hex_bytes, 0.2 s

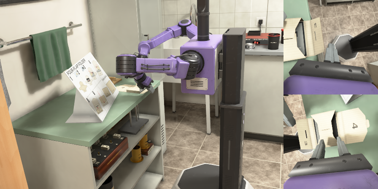R -60 576 1813, -22 88 -42, -89 0 46, 40. L 15 601 1658, 43 79 44, 71 0 -71, 0. Base. Camera 626, -3 35 94, 100 8 0

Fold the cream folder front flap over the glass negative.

7FC7FF7FE800800800978800800800800800800FED800800800
